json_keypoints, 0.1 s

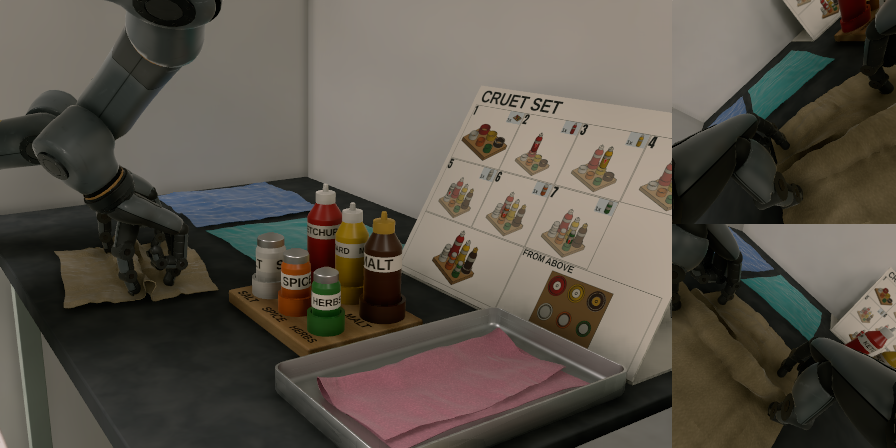R 411 -44 17, -3 -1 -100, 100 6 -3, 22, tips 17 20 124, 26 73 125, 6 44 75, -13 41 66. L 443 141 18, -3 1 -100, -100 7 3, 35, tips 17 -11 124, 27 -80 125, 6 -44 75, -13 -40 67. Base. Camera 93 -1015 390, 51 81 -28, 85 -53 1
{"right": {"points": [415.0, -43.3, 137.1, 390.3, -45.5, 17.8, 432.4, -42.9, 16.5], "thumb": [16.6, 19.7, 123.5], "index": [25.9, 73.0, 124.7], "middle": [5.6, 43.7, 74.9], "ring": [-13.2, 40.7, 66.4]}, "left": {"points": [446.0, 140.2, 137.6, 415.5, 143.2, 18.4, 469.8, 139.3, 16.8], "thumb": [16.6, -11.0, 123.5], "index": [26.6, -80.2, 125.0], "middle": [5.6, -43.9, 74.9], "ring": [-13.1, -40.4, 66.7]}, "base": [0.0, 0.0, 0.000]}

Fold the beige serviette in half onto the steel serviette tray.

{"right": {"points": [415.8, -43.1, 135.4, 390.5, -45.4, 16.2, 432.4, -42.8, 14.7], "thumb": [16.8, 19.6, 123.6], "index": [25.5, 73.3, 125.1], "middle": [5.6, 43.8, 74.4], "ring": [-13.2, 40.7, 66.5]}, "left": {"points": [449.1, 139.9, 135.4, 413.4, 143.4, 16.6, 476.7, 138.8, 14.4], "thumb": [16.6, -7.8, 123.5], "index": [27.6, -92.1, 125.0], "middle": [5.6, -43.9, 74.1], "ring": [-13.2, -40.5, 66.4]}}
